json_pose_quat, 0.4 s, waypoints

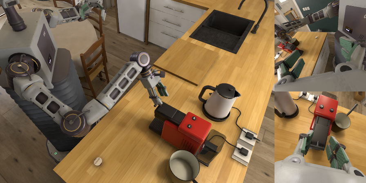R 690 -366 299, 41 -41 -82, -71 -71 0, 51. L 383 100 511, -23 -82 -53, -96 27 -1, 112. Camera 480 -914 1041, 10 63 -77, 99 -16 0
{"right": {"position": [0.690, -0.366, 0.299], "rotation": [0.115, 0.881, -0.364, 0.279], "gripper": 0.051}, "left": {"position": [0.383, 0.100, 0.511], "rotation": [0.386, 0.526, -0.697, 0.297], "gripper": 0.112}}

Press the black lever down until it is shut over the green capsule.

{"right": {"position": [0.658, -0.335, 0.359], "rotation": [0.115, 0.881, -0.364, 0.278], "gripper": 0.111}, "left": {"rotation": [0.386, 0.526, -0.697, 0.298]}}
